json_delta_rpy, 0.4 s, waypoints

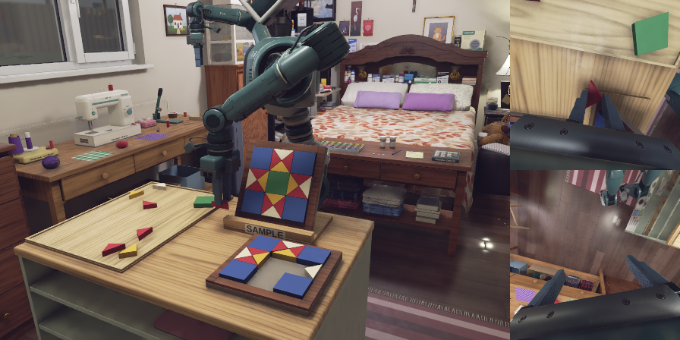R 343 -330 380, 0 0 -100, 0 100 0, 110. L 235 452 76, 0 0 -100, -55 -83 0, 27. Base. Camera 181 1415 461, -3 -95 -31, -100 4 -3

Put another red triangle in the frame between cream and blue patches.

{"right": {"position": {"x": 0.4, "y": 0.0, "z": 0.0}}, "left": {"position": {"x": -75.1, "y": 134.0, "z": -0.3}, "rotation": {"roll": -0.2, "pitch": 0.2, "yaw": 1.2}, "grip": 0.19}}
